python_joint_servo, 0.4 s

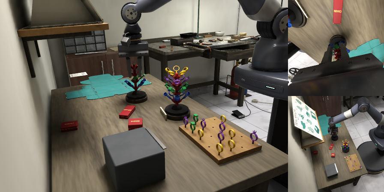R joints 21 52 64 -1 63 92, 580 -207 923, 0 -1 -100, 92 -40 1, 27. Torso joints 521. Base. Camera 917 552 1151, -41 -84 -36, -89 46 -6
arm.servo_j([0.375, 0.913, 1.118, -0.013, 1.104, 1.614])
arm.gripper.move(0.027)
torso.move(0.521)
base.move(0.000, 0.000, 0.000)

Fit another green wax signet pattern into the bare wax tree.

arm.servo_j([0.279, 0.748, 1.269, -0.027, 1.045, 1.253])
